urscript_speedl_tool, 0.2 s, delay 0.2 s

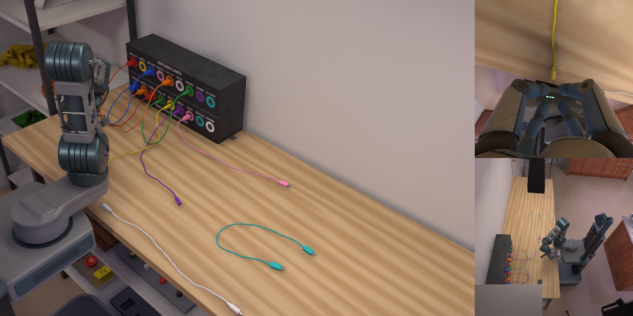R -436 945 1135, -15 87 -46, 48 -34 -81, 30, tips 0 -24 157, 25 0 158, 0 24 158, -25 0 157. Base. Camera 1026, 3 62 79, 100 -5 0

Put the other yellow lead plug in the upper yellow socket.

speedl(in_tool([0.027, -0.029, 0.096, 0.00, 0.00, 0.00]), a=5)
rq_move(207)
set_thumb([0.000, 0.000, 0.000])
set_index([0.000, 0.000, 0.000])
set_middle([0.000, 0.000, 0.000])
set_ring([0.000, 0.000, 0.000])
set_base([0.000, 0.000, 0.00])
